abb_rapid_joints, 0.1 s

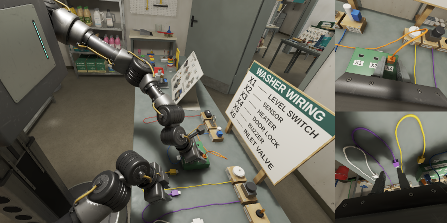R joints 6 17 -29 115 -6 -84 39, 489 -179 68, 53 0 -85, -1 100 0, 32. L joints 62 -4 -97 56 -31 -55 -57, 665 -39 59, 70 0 -71, -1 -100 -1, 30. Torso joints 864. Base. Camera 410 -427 638, 15 77 -62, 99 -13 8
T_ROB_R: MoveAbsJ [5.7,16.5,-29.3,114.7,-5.9,-83.9,38.7], vmax, fine, tool0;
T_ROB_R: g_MoveTo 32.3;
T_ROB_L: MoveAbsJ [61.7,-4.5,-96.9,56.4,-31.1,-54.7,-57.1], vmax, fine, tool0;
T_ROB_L: g_MoveTo 29.8;
Set_torso [863.5];
Set_base [0.0,0.0,0.0];

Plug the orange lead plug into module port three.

T_ROB_R: MoveAbsJ [6.1,16.7,-30.0,114.5,-5.8,-83.9,39.1], vmax, fine, tool0;
T_ROB_L: MoveAbsJ [61.7,-3.9,-96.8,57.6,-31.4,-55.4,-56.8], vmax, fine, tool0;
T_ROB_L: g_MoveTo 31.1;
Set_base [0.2,0.0,0.0];
